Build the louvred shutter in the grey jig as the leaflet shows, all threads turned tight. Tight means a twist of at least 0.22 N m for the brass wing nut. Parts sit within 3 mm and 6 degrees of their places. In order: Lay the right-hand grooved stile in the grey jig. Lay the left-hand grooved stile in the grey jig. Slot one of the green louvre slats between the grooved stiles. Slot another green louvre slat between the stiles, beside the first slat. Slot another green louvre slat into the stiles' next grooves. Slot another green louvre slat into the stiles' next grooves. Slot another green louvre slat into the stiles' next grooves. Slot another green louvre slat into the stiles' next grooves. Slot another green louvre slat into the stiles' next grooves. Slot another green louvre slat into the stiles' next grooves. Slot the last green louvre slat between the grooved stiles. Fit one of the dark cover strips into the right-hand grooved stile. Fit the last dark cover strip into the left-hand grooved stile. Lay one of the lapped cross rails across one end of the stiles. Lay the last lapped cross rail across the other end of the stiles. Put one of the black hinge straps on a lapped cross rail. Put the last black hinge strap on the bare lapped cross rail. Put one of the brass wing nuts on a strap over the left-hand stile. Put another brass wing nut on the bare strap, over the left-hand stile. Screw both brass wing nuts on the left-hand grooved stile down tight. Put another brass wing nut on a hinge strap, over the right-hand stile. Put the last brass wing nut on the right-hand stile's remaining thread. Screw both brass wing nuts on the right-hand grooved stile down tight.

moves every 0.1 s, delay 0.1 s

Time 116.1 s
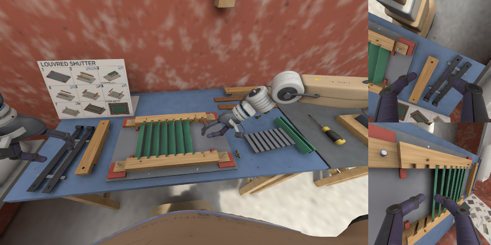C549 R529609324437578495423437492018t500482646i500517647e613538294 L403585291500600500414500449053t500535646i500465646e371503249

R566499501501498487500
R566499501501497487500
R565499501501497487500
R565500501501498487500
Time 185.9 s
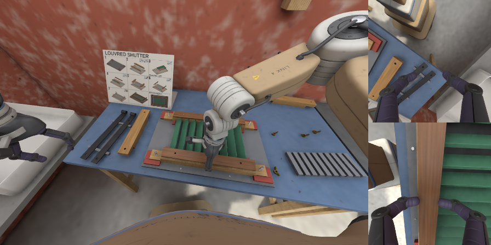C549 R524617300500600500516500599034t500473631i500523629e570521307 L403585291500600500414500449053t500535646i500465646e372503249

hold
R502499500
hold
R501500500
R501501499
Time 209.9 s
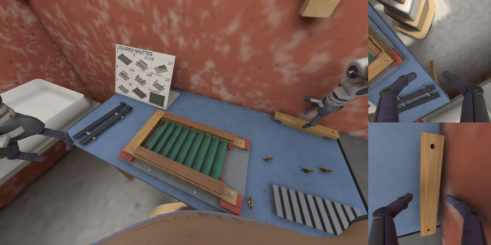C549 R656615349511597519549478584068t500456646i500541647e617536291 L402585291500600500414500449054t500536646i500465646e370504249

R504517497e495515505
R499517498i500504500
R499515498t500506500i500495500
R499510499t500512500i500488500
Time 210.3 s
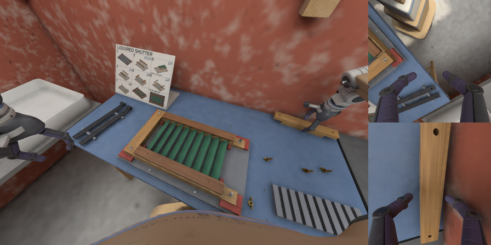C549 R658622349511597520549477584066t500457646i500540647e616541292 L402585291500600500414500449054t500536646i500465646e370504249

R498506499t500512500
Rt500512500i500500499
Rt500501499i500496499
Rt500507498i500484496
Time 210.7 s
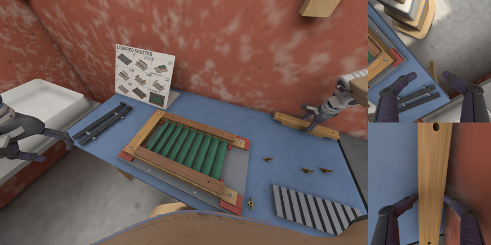C550 R658624349511597519549478584049t500469646i500535647e615543292 L402584291500600500414500449054t500536646i500465646e370504249

Rt500515495i500468490
Rt500522493i500464487
Ri500467488
Rt500526491i500464487
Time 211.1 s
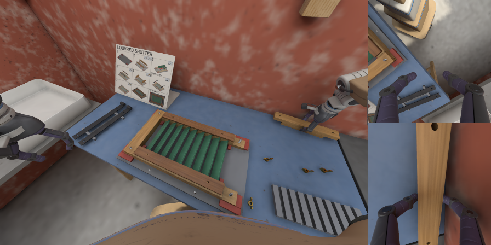C549 R658624349511597519549478584044t500469645i500530646e615543292 L402584291500600500414500449054t500536646i500465646e370504249

Rt500526491
hold
Ri500464486
hold
R499497497
hold
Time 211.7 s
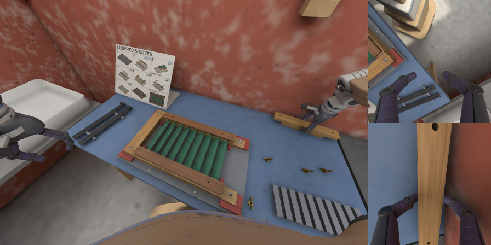C549 R658624349511597519549478584044t500470645i500530646e615543292 L402584291500600500414500449054t500536646i500465646e370504249

hold
hold
R498479498
R498461498
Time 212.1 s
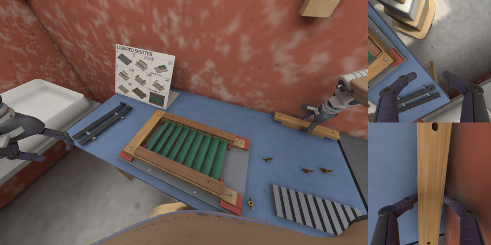C550 R658624349511597519549478584044t500470645i500530646e615543292 L402584291500600500414500449054t500536646i500465646e370504249

R498455498
R498461497
R497472498
R498483497
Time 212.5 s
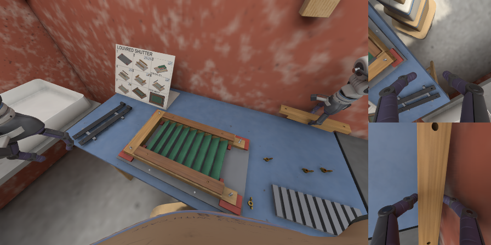C549 R658608349511597520549477584044t500470645i500530646e616532292 L402584291500600500414500449054t500536646i500465646e370504249

R498492497
hold
hold
hold
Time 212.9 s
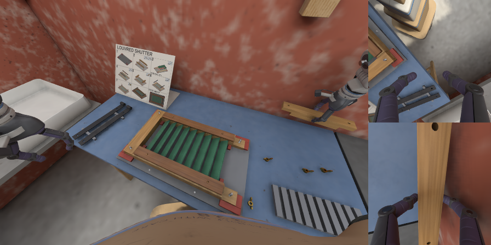C550 R658606349511597519549478584044t500470645i500530646e616532292 L402584291500600500414500449054t500536646i500465646e370504249

hold
hold
R498498498
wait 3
B500502498
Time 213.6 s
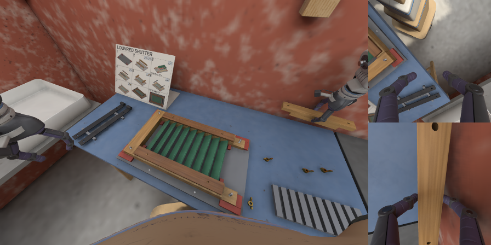C550 R658606349511597519549478584044t500470645i500530646e615532292 L402584291500600500414500449054t500536646i500465646e370504249

B500510490
B500522478
B501535465
B502545456
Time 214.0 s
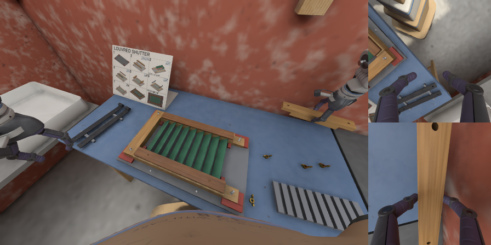C550 R657606349511597519549478584044t500470645i500530646e614531292 L401584291500600500414500449054t500536646i500465646e368504248

L497500499 B502553447
B503561439
B503565435
B504569431
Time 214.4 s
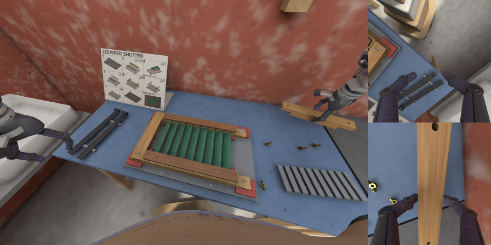C549 R657606349511597519549478584044t500470645i500530646e617532295 L401584291500600500414500449054t500536646i500465646e372504246

B504569431
B504569431
B503565435
B502557443
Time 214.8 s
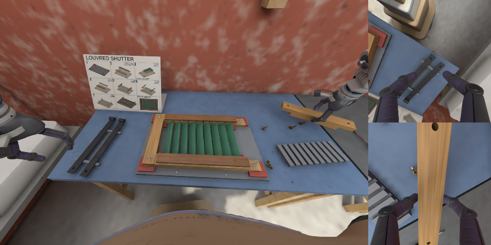C549 R658606349511597519549477584044t500470645i500530646e617532295 L402585292500600500414500449054t500536646i500465646e373504247

B502551449
B501540460
B501530471
B500517483
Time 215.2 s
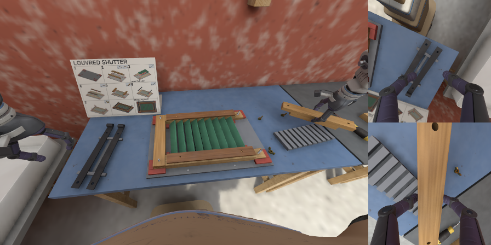C549 R658605349512597519549477584044t500470645i500530646e616532292 L402585291500600500414500449054t500536646i500465646e371504249

hold
hold
hold
hold
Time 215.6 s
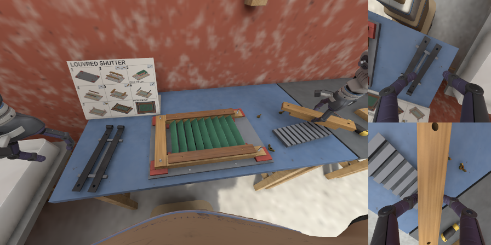C550 R657606349511597519549478584044t500470645i500530646e615532292 L402584291500600500414500449054t500536646i500465646e370504249

hold
R486497496500491500500
R475498494500481500500
R468496494500474500500
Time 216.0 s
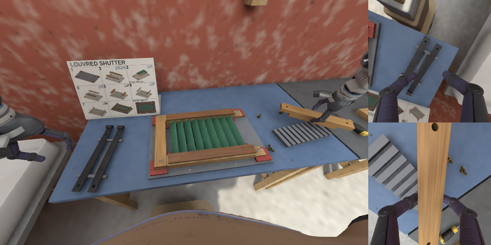C550 R655606348510597520542478588044t500470645i500530646e617531290 L402585291500600500414500449054t500536646i500465646e370504249

R465496494499472500500
R462497495499471500500
R463498495499471501500
R464497494499471501500
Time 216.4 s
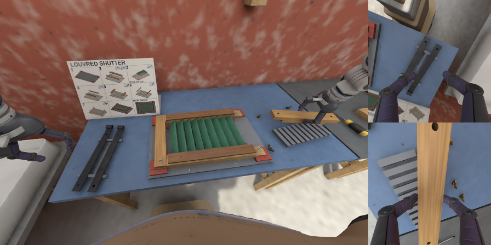C549 R640606347502598522505478597044t500470645i500530646e626529281 L402585291500600500414500449054t500536646i500465646e370504249

R463498494499470501500
R463498494499471500500e499494500
R464497495499471500500
R463497495500470500500
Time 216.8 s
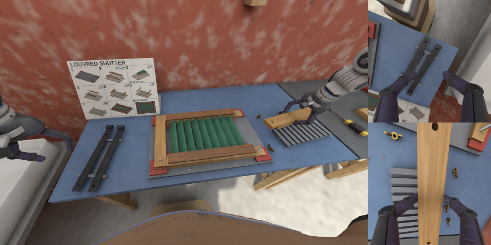C549 R624606345493598519460480589044t500470645i500530646e627527279 L402584291500600500414500449054t500536646i500465646e370504249

R463497495500471500500
R464497495499471500500
R464497496499471500500
R464498496499471500500
